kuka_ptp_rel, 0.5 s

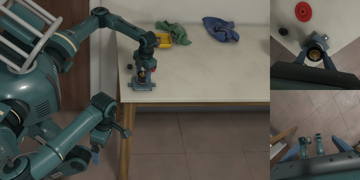R joints 120 40 -94 107 -63 98 -111, 391 -143 208, 0 0 -100, 0 -100 0, 110. L joints 71 81 -63 112 90 -99 88, 382 400 63, 0 0 -100, 84 -54 0, 50. Torso joints 244. Base. Camera 639 -820 1205, -16 69 -71, 95 30 8

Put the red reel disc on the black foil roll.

L: PTP_REL {A1 0.81, A2 -0.20, A3 0.67, A4 -0.19, A5 0.60, A6 -1.36, A7 0.07}
L: GRIP(66.5)
